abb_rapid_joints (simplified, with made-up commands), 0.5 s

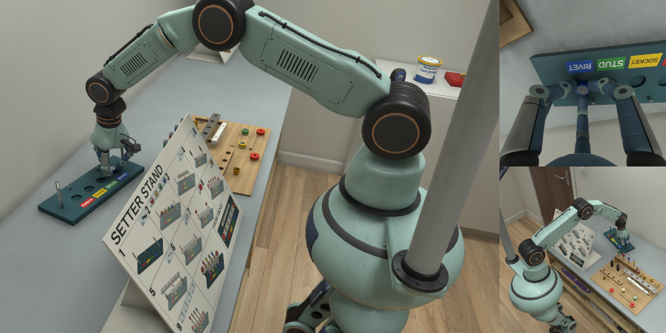R joints 8 61 67 -5 42 -44, 647 -114 36, 9 -8 -99, 77 63 2, 20, tips 0 -19 146, 16 8 146, -15 8 146. Torso joints 317. Base. Camera 172 728 688, 10 -83 -56, -98 -18 10
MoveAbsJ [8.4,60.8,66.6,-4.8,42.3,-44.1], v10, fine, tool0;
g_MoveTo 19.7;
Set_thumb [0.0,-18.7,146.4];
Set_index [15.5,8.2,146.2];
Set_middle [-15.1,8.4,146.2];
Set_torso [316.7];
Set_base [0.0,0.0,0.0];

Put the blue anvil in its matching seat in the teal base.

g_MoveTo 45.7;
Set_thumb [0.0,-33.3,146.6];
Set_index [28.9,15.9,146.4];
Set_middle [-28.4,16.1,146.3];
Set_base [0.1,0.0,0.0];
